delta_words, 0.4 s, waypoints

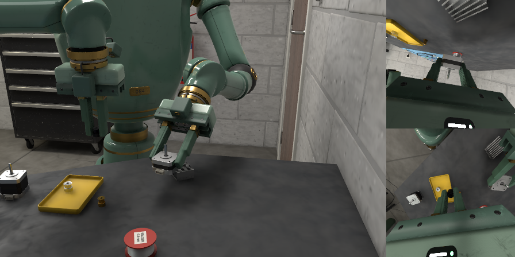R -182 231 634, 0 100 6, 100 1 -10, 15. L -48 279 606, -35 57 -74, 91 1 -42, 42. Camera 358, 0 34 94, 100 0 0

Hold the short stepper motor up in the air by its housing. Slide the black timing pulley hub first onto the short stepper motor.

R right 45 up 20 near 11 ccw 1 close 15 L left 59 up 2 away 15 ccw 16 close 10
